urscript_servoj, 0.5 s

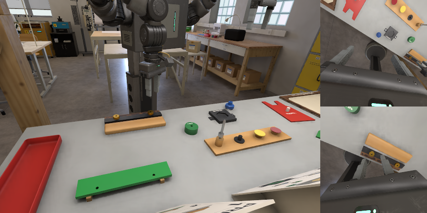R joints 114 36 -125 128 -63 4 157, 425 -258 147, 0 0 -100, 34 -94 0, 40. L joints 131 17 -114 86 -84 39 152, 546 185 385, 0 0 -100, 0 -100 0, 110. Torso joints 797. Camera 930 -590 414, -70 52 -49, 58 81 3
servoj([1.9926, 0.6255, -2.1783, 2.2322, -1.0928, 0.0633, 2.7405]) # right
rq_move(162) # right
servoj([2.2813, 0.3044, -1.9918, 1.4934, -1.4639, 0.6820, 2.6503]) # left
rq_move(0) # left
set_torso([0.797])

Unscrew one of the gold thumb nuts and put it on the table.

servoj([1.9031, 0.6274, -2.1691, 2.2072, -1.0956, -0.0106, 2.7174]) # right
servoj([2.2813, 0.3039, -1.9921, 1.4924, -1.4643, 0.6827, 2.6495]) # left
